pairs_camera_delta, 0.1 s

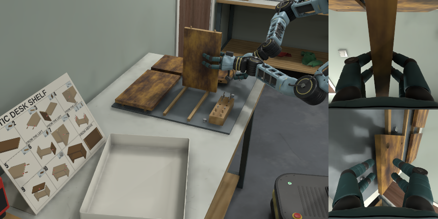R 343 -185 1862, -66 42 62, -61 -78 -12, 38, tips 18 -26 131, 19 28 131, -19 27 131, -19 -27 131. L 186 -231 1713, -92 -21 33, -39 47 -79, 8, tips 19 9 130, 19 -16 130, -19 -15 130, -19 9 131. Base. Camera 869, 1 -86 -52

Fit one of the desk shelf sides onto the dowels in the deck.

R: position x=+0 y=+4 z=+3 rotation rx=+0.3 ry=+0.0 rz=+0.0 grip=-10 thumb thumb_x=+0 thumb_y=+4 thumb_z=-1 index index_x=+0 index_y=-5 index_z=-1 middle middle_x=+0 middle_y=-6 middle_z=-1 ring ring_x=+0 ring_y=+5 ring_z=-1 | L: position x=+0 y=-1 z=+0 rotation rx=+0.1 ry=-0.1 rz=+0.1 grip=-8 thumb thumb_x=+0 thumb_y=-32 thumb_z=-23 index index_x=+0 index_y=+47 index_z=-44 middle middle_x=+0 middle_y=+46 middle_z=-38 ring ring_x=+0 ring_y=-43 ring_z=-38 | base forward=+0 left=+0 turn_left=+0.0
